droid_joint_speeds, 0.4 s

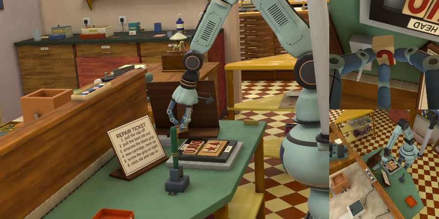R joints -2 20 124 -10 13 -63, 459 8 104, 29 -2 -96, 27 96 6, 21, tips 0 -22 146, 19 12 146, -9 5 142. Torso joints 299. Base. Camera -140 1678 650, 35 -90 -26, -94 -34 -8

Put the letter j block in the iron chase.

[-0.01, -0.07, 0.35, -0.61, -0.09, 1.21, 0.96, 0.000, 0.000, 0.000, 0.000, 0.000, 0.000, 0.000, 0.000, 0.000, 0.000, 0.000, 0.000, 0.000]
